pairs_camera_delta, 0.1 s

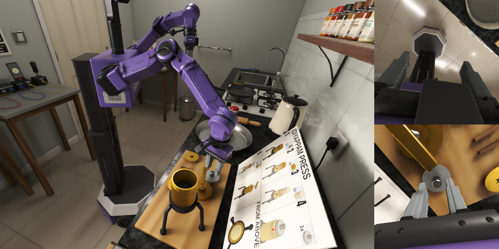R 102 169 651, -6 85 52, -72 -40 56, 34. L 5 -347 919, -6 85 52, 10 53 -84, 94. Camera 542, 6 -85 -52

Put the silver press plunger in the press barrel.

R: position x=-1 y=+19 z=+11 | L: position x=+0 y=+0 z=+0 rotation rx=+0.0 ry=-0.1 rz=+0.0
